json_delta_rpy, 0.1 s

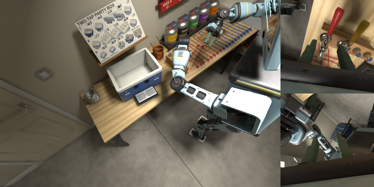R 366 -185 341, -11 89 -44, -63 -41 -66, 42. L 472 -59 202, -5 -10 -99, 100 -7 -4, 50. Base. Camera 151 642 1079, 41 -26 -87, -74 -65 -16

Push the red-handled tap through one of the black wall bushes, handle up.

{"left": {"position": {"x": 1.1, "y": -10.3, "z": -1.2}, "rotation": {"roll": 2.1, "pitch": -0.8, "yaw": -2.6}}}
